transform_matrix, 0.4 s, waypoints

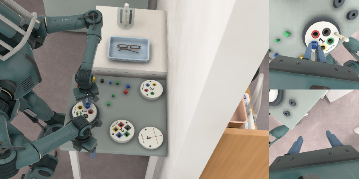R 412 -270 969, 1 1 -100, 91 -42 0, 80. L 362 27 884, 1 0 -100, -86 -51 -1, 17. Base. Camera 616 -941 2347, -2 60 -80, 99 12 7
right matrix: 0.425 0.905 0.006 0.412 0.905 -0.425 0.007 -0.270 0.009 0.002 -1.000 0.969; gripper: 0.080
left matrix: 0.514 -0.858 0.011 0.362 -0.858 -0.514 0.001 0.027 0.005 -0.010 -1.000 0.884; gripper: 0.017
base: 0.000 0.000 0.000

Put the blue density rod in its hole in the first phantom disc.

left matrix: 0.514 -0.858 0.011 0.362 -0.858 -0.514 0.001 0.027 0.005 -0.010 -1.000 0.873; gripper: 0.012
